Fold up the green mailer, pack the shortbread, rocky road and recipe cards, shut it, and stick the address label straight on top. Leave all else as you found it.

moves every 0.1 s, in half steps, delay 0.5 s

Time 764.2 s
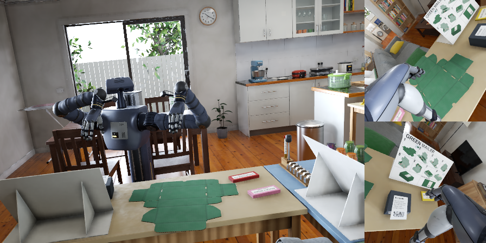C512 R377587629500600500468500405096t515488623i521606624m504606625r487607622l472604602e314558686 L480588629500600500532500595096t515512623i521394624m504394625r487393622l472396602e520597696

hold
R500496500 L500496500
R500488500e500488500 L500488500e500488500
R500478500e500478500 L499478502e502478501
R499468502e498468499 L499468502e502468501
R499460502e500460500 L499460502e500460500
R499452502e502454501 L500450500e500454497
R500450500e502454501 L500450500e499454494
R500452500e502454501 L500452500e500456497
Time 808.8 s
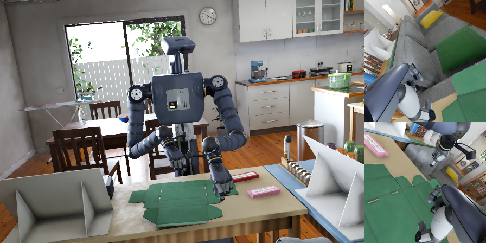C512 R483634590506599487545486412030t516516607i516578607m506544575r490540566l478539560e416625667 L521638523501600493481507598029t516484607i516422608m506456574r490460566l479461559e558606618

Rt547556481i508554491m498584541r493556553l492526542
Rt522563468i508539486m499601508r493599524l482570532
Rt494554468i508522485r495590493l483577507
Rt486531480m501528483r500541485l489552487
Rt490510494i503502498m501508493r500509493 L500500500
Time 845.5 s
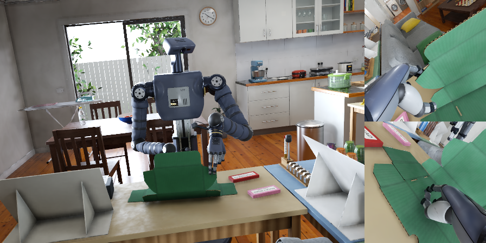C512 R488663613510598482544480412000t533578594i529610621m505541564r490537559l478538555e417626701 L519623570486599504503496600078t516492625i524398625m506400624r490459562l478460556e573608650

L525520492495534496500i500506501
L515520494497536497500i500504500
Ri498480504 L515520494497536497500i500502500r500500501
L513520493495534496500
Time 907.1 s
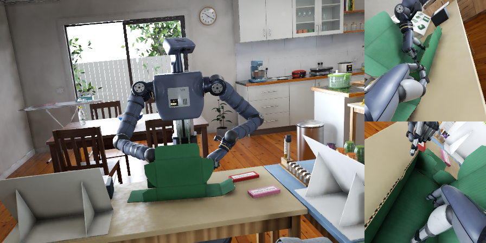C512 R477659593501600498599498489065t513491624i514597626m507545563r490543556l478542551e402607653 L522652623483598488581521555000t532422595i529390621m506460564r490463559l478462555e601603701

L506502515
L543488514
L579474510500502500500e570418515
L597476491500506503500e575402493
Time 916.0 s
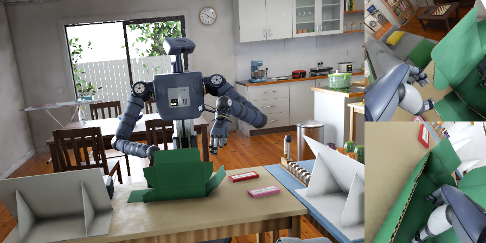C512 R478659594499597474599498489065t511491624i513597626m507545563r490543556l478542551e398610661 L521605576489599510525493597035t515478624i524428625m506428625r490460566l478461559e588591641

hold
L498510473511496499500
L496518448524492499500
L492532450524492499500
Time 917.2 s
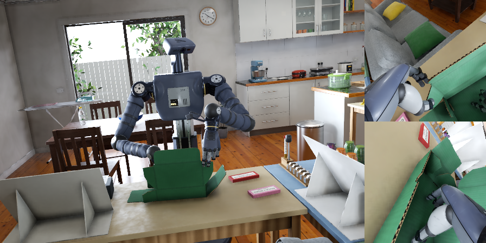C512 R478659594499597474599498489065t511491624i513597626m507545563r490543556l478542551e398610661 L512616567486595527508474596035t515478624i524428625m506428625r490460566l478461559e572592632

L504504495500536510500
L503506493500536510500
L505504491500536510500
L505504491500534510500
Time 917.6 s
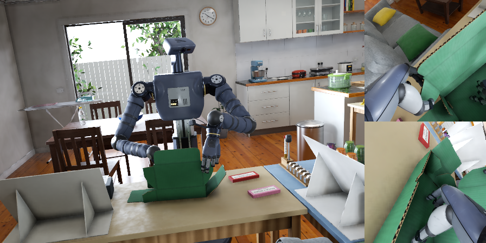C512 R478659594499597474599498489065t511491624i513597626m507545563r490543556l478542551e398610661 L513621569487595529523474594035t515478624i524428625m506428625r490460566l478461559e574594635

L503504490500534510500t500499500r500500499
L500504490501536508500t500494500i500502500m500502500r500500498l501499499
L502504488499536507500t500493499i500503500m500503500r500500497l501499497
L502506488498536509500r500500497
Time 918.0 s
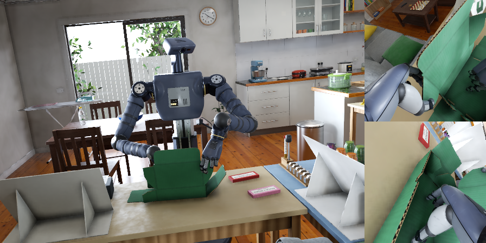C512 R478659594499597474599498489065t511491624i513597626m507545563r490543556l478542551e398610661 L514622569489594532550478584035t515478624i524428625m506428625r490460566l478461559e576593635

L502506491500536510500t500497500i500503500m500502500r500500497l500500497
L500504490500536510500t499501500i500502500m500499500r500500497
L500506487498534509500t499501500m501500500r500499498l500499498
L499504494495532506500l500499500
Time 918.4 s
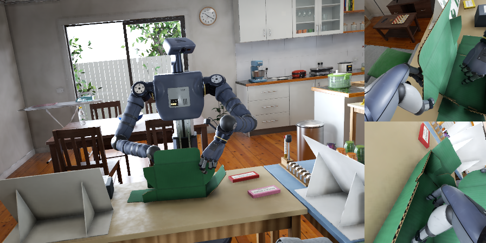C512 R478659594499597474599498489065t511491624i513597626m507545563r490543556l478542551e398610661 L515622568492594534574483565031t516475624i524428625m506430625r490460565l479461558e574591632

L501502506491528505500r500499501l500500501
L501500518479516504500t499503501i500500499m500498501r500500502l500501502
L502498535470504502500
L502498545467496499500m499498500r500500502l501500502
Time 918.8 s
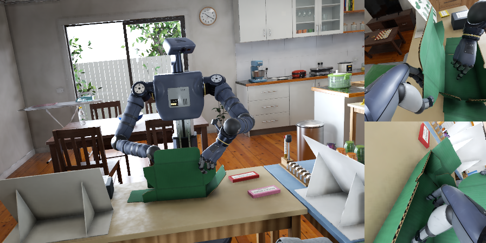C512 R478659594499597474599498489065t511491624i513597626m507545563r490543556l478542551e398610661 L515622566494593535590490542029t516474624i524429626m506430625r490460561l479460555e570588628

L501498547466492501500i500500501e564528567
L499502546468490502500
L499504543470490502500i500501500r500500501
L498504522486484502500
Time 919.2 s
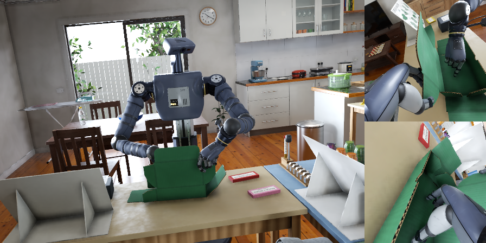C512 R478659594499597474599498489065t511491624i513597626m507545563r490543556l478542551e398610661 L515622569496597524595497531031t516476624i524428625m507430625r490459562l478460556e572589630

L498504493509476502500t500498499i500502499m500502500l500501501
L497504475519474502500t500500499i500501500m501500500
L497504469522472502500
L498504470520472501500m500499500
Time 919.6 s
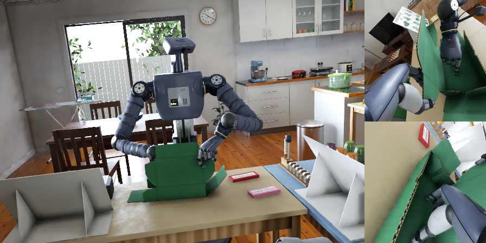C512 R478659594499597474599498489065t511491624i513597626m507545563r490543556l478542551e398610661 L516621580495600498593506537034t515477625i523428626m506429625r490459564l479460558e586596645

L497502472520472501500t500502500i500499500m500499500r500500501l500500501
L503500474520472501500
L511500473517474501500
L532498479513478500500
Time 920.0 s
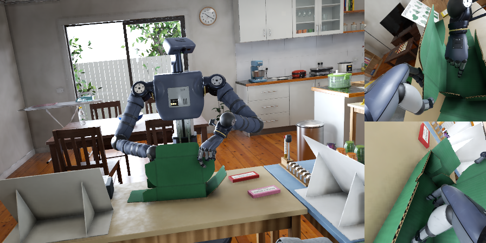C512 R478659594499597474599498489065t511491624i513597626m507545563r490543556l478542551e398610661 L516622579494600501585505553032t516476624i523429625m506429625r490459565l479461559e587598648

L554494487506484499500
L567490497497496497500
L570486505491510495500
L568482511485520493500
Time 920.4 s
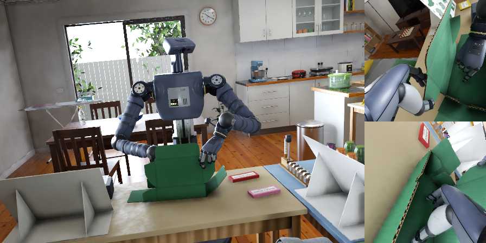C512 R478659594499597474599498489065t511491624i513597626m507545563r490543556l478542551e398610661 L516621574491598516570495571035t515478624i523428625m507428625r490459566l479461560e583597643

L563482514483526492500
L561482513483528492500
L560484512483528492500
L541488507488520496500
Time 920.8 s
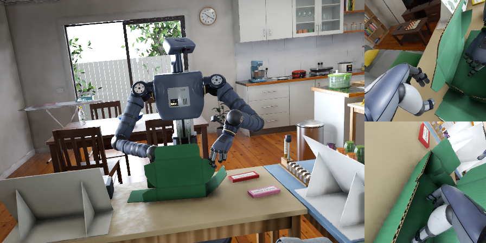C512 R478659594499597474599498489065t511491624i513597626m507545563r490543556l478542551e398610661 L528619573491598515566495575035t515478624i523428625m507428625r490459566l479461560e588595646

L516498500
L501504496
hold
hold
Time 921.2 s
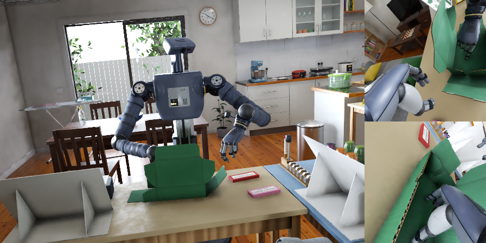C512 R478659594499597474599498489065t511491624i513597626m507545563r490543556l478542551e398610661 L544614577499600501581500559035t515478624i523428625m507428625r490459566l479461560e601590654

Lt507496501i501493501m500498501r500500501
Lt532482497i502474498m500483503r500502509l500500502
Lt549461483i503452489m499459502r497488539l499498520
Lt544444466i502444477m498433484r493442552l490470543
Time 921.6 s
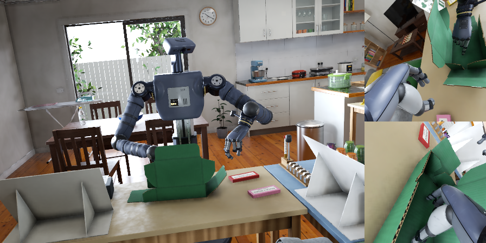C512 R478659594499597474599498489065t511491624i513597626m507545563r490543556l478542551e398610661 L547613578500600499583501556035t515478624i523428625m507428625r490459566l479461560e602589656

Lt514438456i501461479m498444479r491399523l481427530
Lt492454466i500481486r495414496l482421504
Lt490479483i500492493r500456481l487449484
Lt491494497i500498499m500501501r501491492l498483487
Lt495504507i501507507m500536518r501512508l501500499
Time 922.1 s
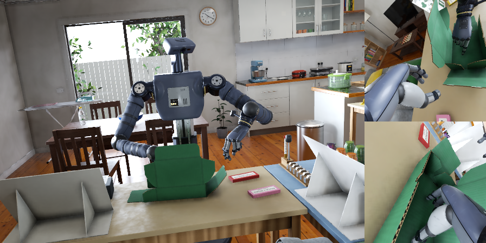C512 R478659594499597474599498489065t511491624i513597626m507545563r490543556l478542551e398610661 L547613578500600499583501556044t558453616i526390620m506398629r489457593l478462573e602589656

Lt490511514i502519515m500588505r504565515l505531516
Lt482518516i502522516m501599461r507598482l514572504
Lt478516511i502519511m501563441r506581449l517577470
Lt483511505i500514507m501520456r504536446l510548454
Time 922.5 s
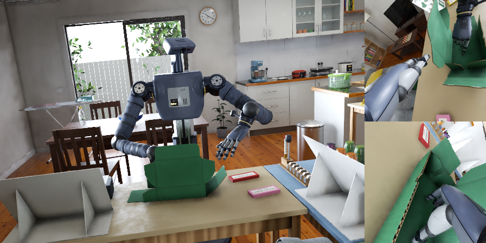C512 R478659594499597474599498489065t511491624i513597626m507545563r490543556l478542551e398610661 L547613578500600499583501556028t562400576i527360601m505353608r483361604l459381589e602589656

Lt492505501m500502485r501505472l506511463
Lm500500493l503500488
L498502496t500502501i500501500r500499494l501499495
L494514523499500502500t500502500
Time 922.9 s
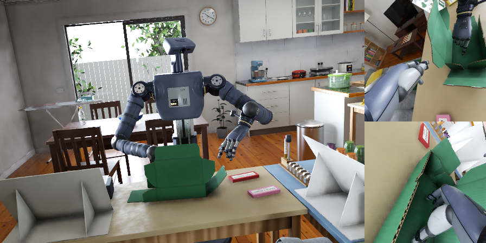C512 R478659594499597474599498489065t511491624i513597626m507545563r490543556l478542551e398610661 L547613578500600499583501556000t545413592i529380617m505455596r488448605l472435602e602589656

L488530560495500506500
L485538580494500511500t499501500l500500499
L482540586493500512500
L482540586493500512500
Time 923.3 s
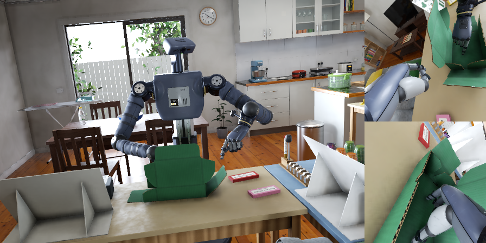C512 R478659594499597474599498489065t511491624i513597626m507545563r490543556l478542551e398610661 L547613578500600499583501556000t533420594i529390622m506461567r490464563l478463557e602589656

L482540583494500511500e526494595
L481540582494500511500
L476542581494502511500
L461544571497502507500
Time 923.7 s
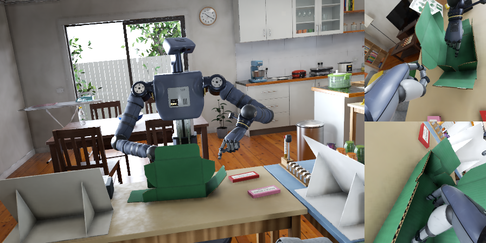C512 R478659594499597474599498489065t511491624i513597626m507545563r490543556l478542551e398610661 L544618589495600496582506556000t533422594i529391621m506460564r490463559l478462555e608590668

L442544556499500504500
L432546540
L431546532
L448552517
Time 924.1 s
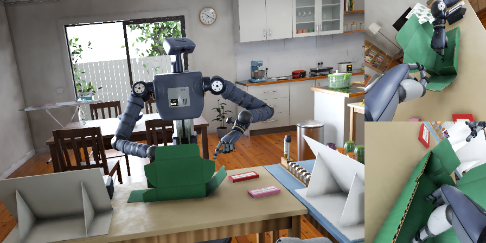C512 R478659594499597474599498489065t511491624i513597626m507545563r490543556l478542551e398610661 L540626609487599490581517556000t532422594i529391621m506460564r490463559l478463554e614588689

L470558502e463540511
L486560489
L491558483
L493538477
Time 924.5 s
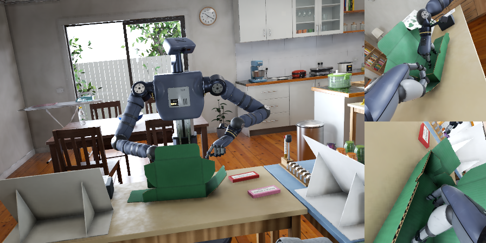C512 R478659594499597474599498489065t511491624i513597626m507545563r490543556l478542551e398610661 L527637624483598487581521555000t532422594i529391621m506460564r490463559l478463554e607597701

L498514470
L501500467
L499496469
L500496487
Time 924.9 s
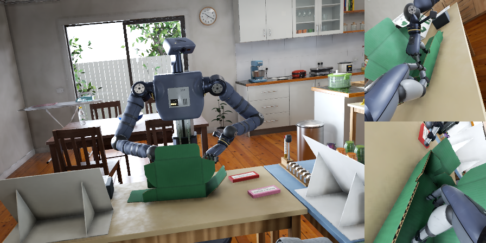C512 R478659594499597474599498489065t511491624i513597626m507545563r490543556l478542551e398610661 L521649625483598488581521555000t532422594i529391621m506460564r490463559l478463554e600604702

L502498514i499498500
L513478531
L529448534
L550440517502504501500e560430512
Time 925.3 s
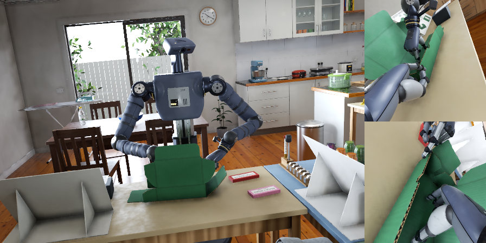C512 R478659594499597474599498489065t511491624i513597626m507545563r490543556l478542551e398610661 L521652620483598488581521555000t532422594i529391621m506460564r490463559l478463554e599606698

L571450495500510503500e572408493
L586462476500512503500e572394481
L593472467500514503500e557400479
L593478457497514503500e532434485
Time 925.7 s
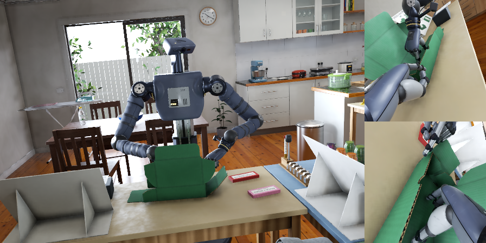C512 R478659594499597474599498489065t511491624i513597626m507545563r490543556l478542551e398610661 L522649622483598487581521555000t532422594i529390621m506460564r490463559l478463554e601604700

L590484452497516503500e512478492
L577500439500516503500e492522475
L561520421500516503500e477550448
L548534411500518500500
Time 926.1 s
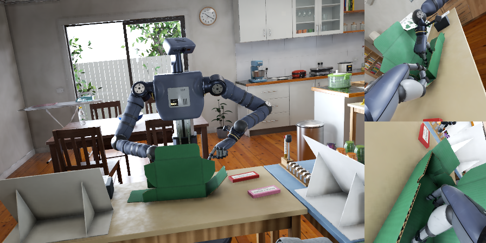C512 R478659594499597474599498489065t511491624i513597626m507545563r490543556l478542551e398610661 L536637624481597488584523550000t532422594i529390622m506460564r490463559l478463554e616584700

L543538411501518498500
L527526437501512498500
L510512472
hold
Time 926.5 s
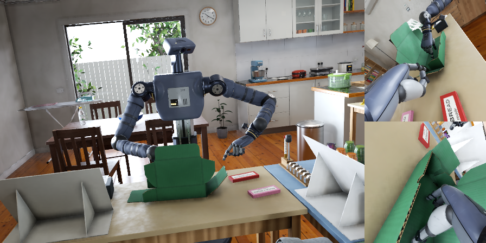C512 R478659594499597474599498489065t511491624i513597626m507545563r490543556l478542551e398610661 L557634611476597489589526538000t532422594i529390622m506460564r490463559l478463554e618581692

hold
L489530488500502500500
L475558483500506500500
L464556484
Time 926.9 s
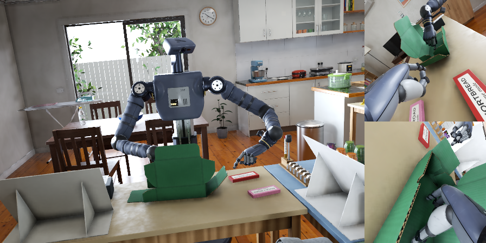C512 R478659594499597474599498489065t511491624i513596626m507545563r490543556l478542551e398610661 L565640597475596492592526528000t532422594i529390622m506460564r490463559l478463554e612590680

L459540487500502500500
L451526491500502500500
L448514494
L448506494501502498500
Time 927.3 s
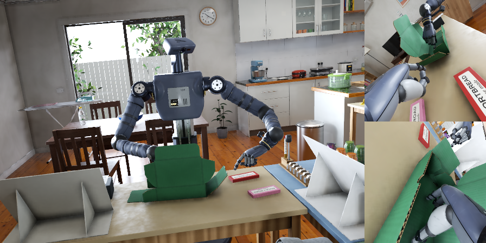C512 R478659594499597474599498489065t511491624i513596626m507545563r490543556l478542551e398610661 L563645596475596492593526527000t532422594i529390622m506460564r490463559l478463554e608594678

L448498492500506500500
L449488490500508500500
L451480491500510500500
L453478491500510500500
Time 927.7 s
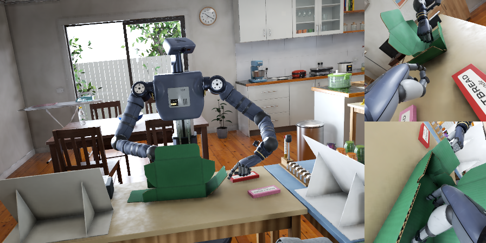C512 R478659594499597474599498489065t511491624i513596626m507545563r490543556l478542551e398610661 L554652594475596493593526525000t532422594i529390622m506460564r490463559l478463554e604599675

L452480492502508501500
L449484493502508501500i500499499
L452488492501506498500
L469494493
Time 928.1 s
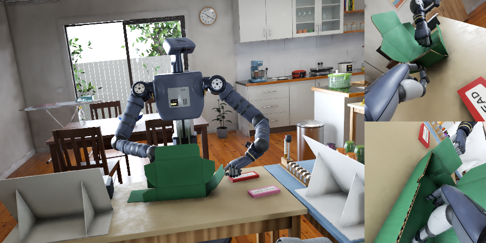C512 R478659594499597474599498489065t511491624i513597626m507545563r490543556l478542551e398610661 L544651594475597494594526521000t532422594i529390622m506460564r490463559l478463554e601600672

hold
hold
Li501497499
Li500499500
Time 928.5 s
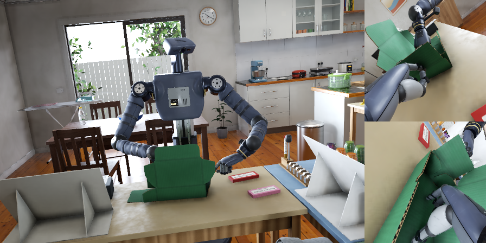C512 R478659594499597474599498489065t511491624i513597626m507545563r490543556l478542551e398610661 L534646593474596495595526515000t532422594i528391622m506460564r490463559l478463554e598602668

Lt500506508i499499500m500501504
L498502496t497528524i498501501m500501521r500499501
Lt491556531i496503502m500474552r500499503l501500501
Lt488571522m500441555r500498506l501499503
Lt487556508i497502502m501442536
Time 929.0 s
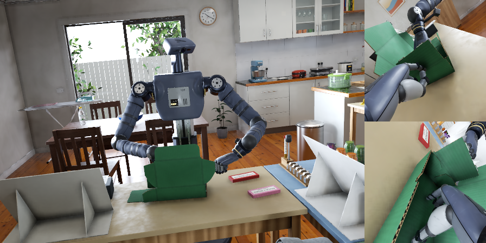C512 R478659594499597474599498489065t511491624i513597626m507545563r490543556l478542551e398610661 L530645593475597496596526514000t532422594i529391622m506460564r490463559l478463554e596602666

Lt490539496i498500500m501462509l501500502
Li499499500m501481499l500500501
Lm500490499r500499501l500500501
Lt499504499i499497499
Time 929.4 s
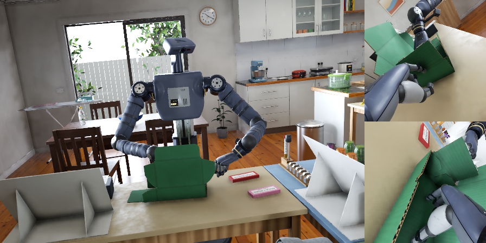C512 R478659594499597474599498489065t511491624i513597626m507545563r490543556l478542551e398610661 L530645593475597496596526514022t527460623i526394624m505451605r490462561l478463555e596602666

Lt500499500i500499500m500501500l500499502
L493500505499502504500t500490502i500506501m500505500
L486494517500504510500i500507501
L483492517498506512500t500492501m500505500
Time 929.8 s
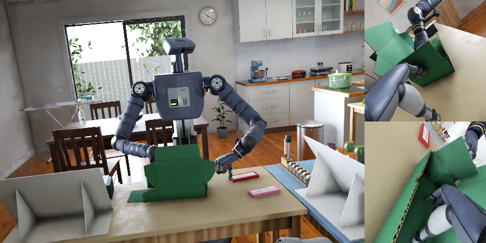C512 R478659594499597474599498489065t511491624i513596626m507545563r490543556l478542551e398610661 L530645593475597496596526514096t515511623i524396625m506395625r490461565l479462558e596602666

L485496506498508512500t500496500i500503500m500505500
L486498499500508513500t500497500i500503500m500505500
L485500496500506513500t500497500i500503500m500505500
L485500496500506513500t500496500i500503500m500505500
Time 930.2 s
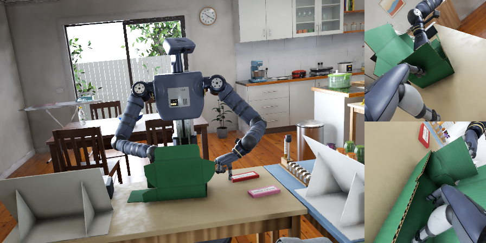C512 R478659594499597474599498489065t511491624i513596626m507545563r490543556l478542551e398610661 L528644595471596496595529512089t515504625i523401626m506399625r490460566l478461560e597603668

L485498496501506511500i501502500m500505500
L484498495501506511500t500497499i501502499m500505500
L482504493500506510500t500497500i501502499m500505500e489504491
L481506495500506510500t500496500i500502499m500505500
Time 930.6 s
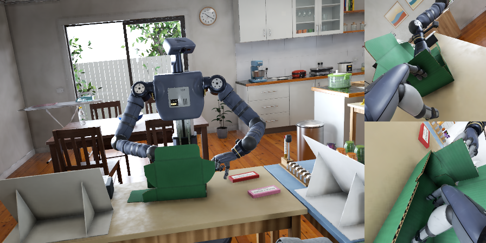C512 R478659594499597474599498489065t511491624i513596626m507545563r490543556l478542551e398610661 L526643596463593496593537507079t515500625i523406626m506405625r490460566l478461560e596604668

L480506497501502508500t500495500i500505500m500505500
L478506498501500508500i500505500m500505500
L480508497501500508500t500496500i500505500m500505500
L478508498t500495500i501504500m501505500
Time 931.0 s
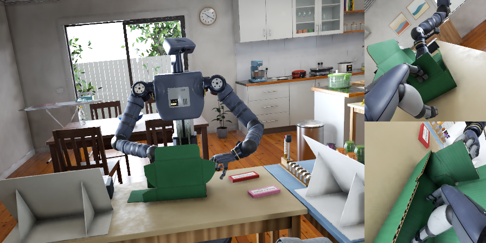C512 R478659594499597474599498489065t511491624i513597626m507545563r490543556l478542551e398610661 L522642596454589498589546503067t515495624i523414625m506412625r490460566l478461560e592606667

L474508497i501504500m500505500
L471510497501500496500t500495500i501503501m500504501
L471510497501500493500t500496500i500502501m500504501
L471510497500500490500t500495500i500501501m500504500
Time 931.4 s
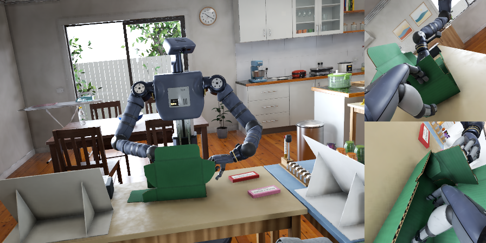C512 R478659594499597474599498489065t511491624i513596626m507545563r490543556l478542551e398610661 L518642596447585498585553502054t515490624i523422625m506420625r490460566l478461560e589608667

L471512497500500487500t500495500i500501501m500505500
L477514497501500483500t500495500i501502501m500505500
L484516497503500474500t500495500i500503500m500504500
L490518497502500466500t500495500i500504500m500498501
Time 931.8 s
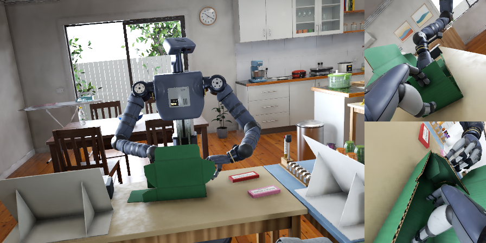C512 R478659594499597474599498489065t511491624i513596626m507545563r490543556l478542551e398610661 L513642596448585498585552502040t515485624i523432624m506427625r490460566l478461560e588609666

L493526497502500463500t499495500i500502500
L495534496502500463500t499495500i500499501
L500540497503500464500t500495500i500498501
L505548497502498466500t500495500i500497501
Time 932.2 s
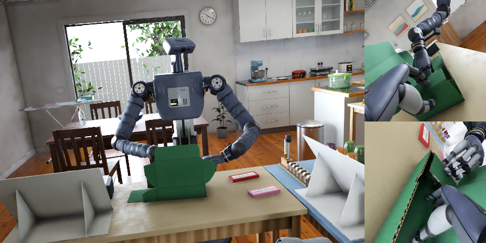C512 R477659594499597474599498489065t511491624i513597626m507545563r490543556l478542551e398610661 L509643596457590499590543501032t516479624i524433625m506433624r490460566l478461560e587608664

L507554498502498466500t500498500
L510560498502500468500t500495498i499499501m500503499l500500499
L512564497t501491497i499501501m500505499r500500497l501500497
L518568497503500484500t501486496i499502502m500506499
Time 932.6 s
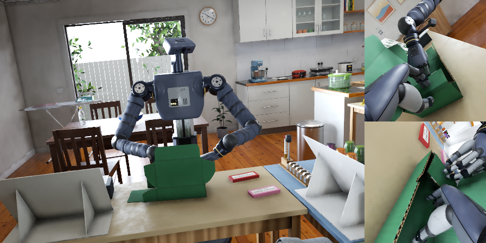C512 R477659594499596474599498489064t510491624i512597626m507545563r490543556l478542551e398610661 L508642596481598499598519501025t515473624i524435624m506430626r490460566l478461560e587604656

L522570498r500500497l501499497
L524576496i499500503m500504500r500500497l501499497
L524582496
R502508488503500500500 L502508488503500500500r500500497l500500498
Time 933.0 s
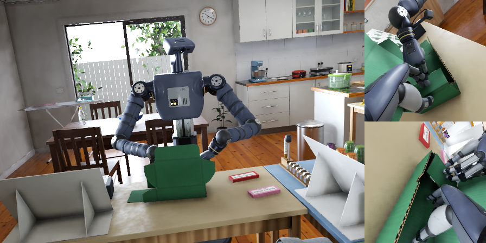C512 R477659594499596474599498489063t509492624i512597626m507545563r490543556l478542551e398610661 L507643596493600499600507501023t515473624i524437622m506432623r490460565l479461559e585602652

hold
Lt501492498m500502500r499500497l500500498
Lt500496499i500500501m500499501r499499498l500499499
Lr499498500
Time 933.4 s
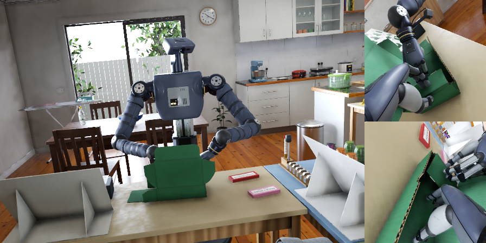C512 R477659594499596473599498489063t509493624i512596626m507545563r490543556l478542551e398610661 L508643596493600499600507501022t515472624i524438621m506433623r491460561l479460555e585603652

R498516499t503506501 Lt500498500i500499500r500499501
R498524499 L501514498500500497500t499503500i501495500m500496501r500500503l501501503
R497530500 Lt499509501i501491501m500493501r500500504l500501503
R496538499502500501500t503506502i500501500 L501512498t499511501i501490501m500492501r500501503l500501503
